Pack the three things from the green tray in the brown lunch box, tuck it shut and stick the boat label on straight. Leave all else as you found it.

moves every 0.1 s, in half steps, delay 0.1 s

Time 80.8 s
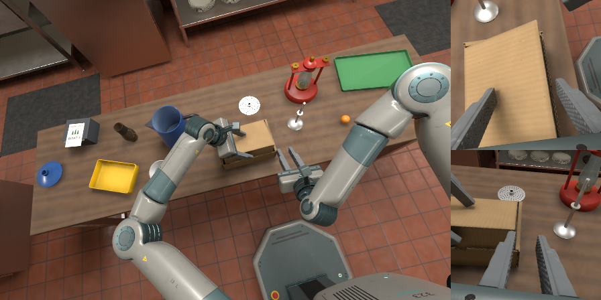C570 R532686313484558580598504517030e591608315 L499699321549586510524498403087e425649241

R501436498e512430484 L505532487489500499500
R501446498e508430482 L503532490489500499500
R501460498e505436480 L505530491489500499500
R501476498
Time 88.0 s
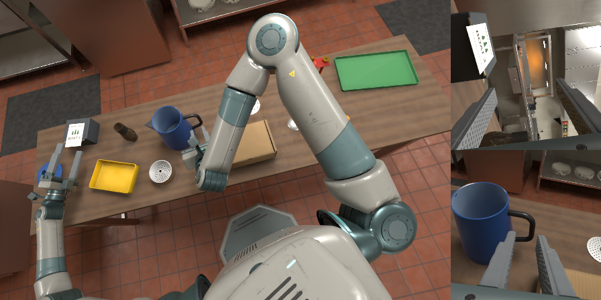C570 R452674330469558576594504535030e513593340 L315691323507500600500400500086e359670189

B515514509
hold
hold
hold
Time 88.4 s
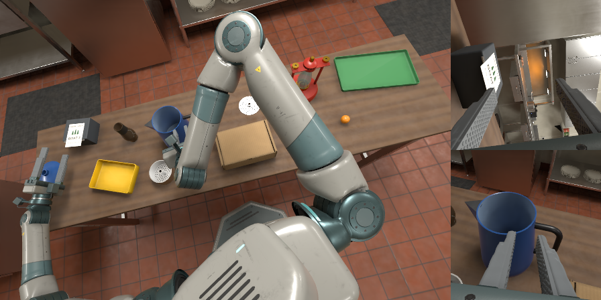C570 R439674331467558575593504538030e500593343 L303691320504500600500400500086e351670187

hold
hold
hold
hold
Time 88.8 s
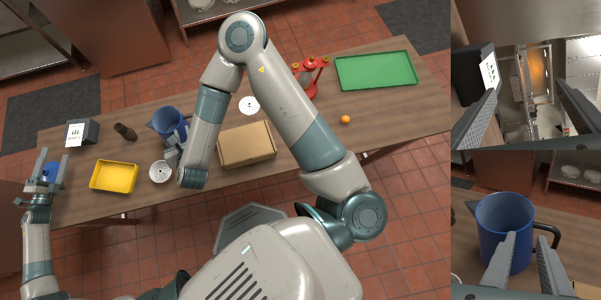C570 R440674331467558575593504538030e500593343 L303691320504500600500400500086e351670187

hold
hold
hold
L503508500500500500460
L504518501500500500460
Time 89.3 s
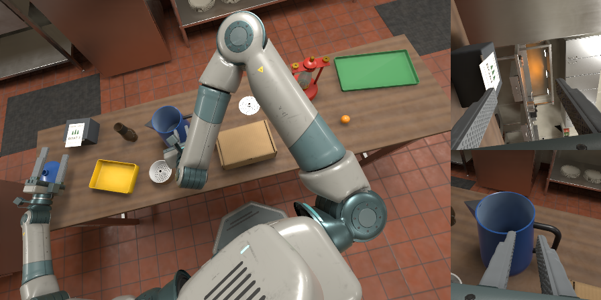C570 R440674331467558575593504538030e500593343 L303691320504500600500400500086e351670187

L503536503500500500460
L502552504500498500479
L500566508
L501570511
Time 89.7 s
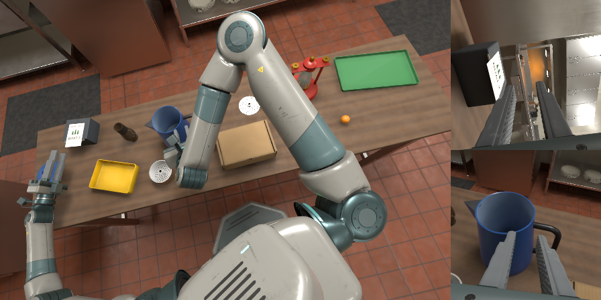C570 R440674331467558575593504538030e500593343 L303695321504500600500400500029e352673189

L503564521
L500554533
L501538547
L502524558
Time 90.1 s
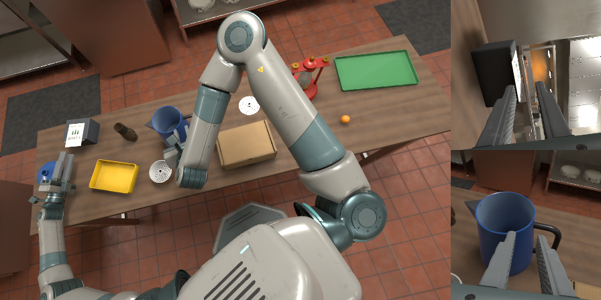C570 R440674331467558575593504538030e500593343 L303706324503500600500400500029e354679196

L502512561
L502506555
L500502543
L500498530
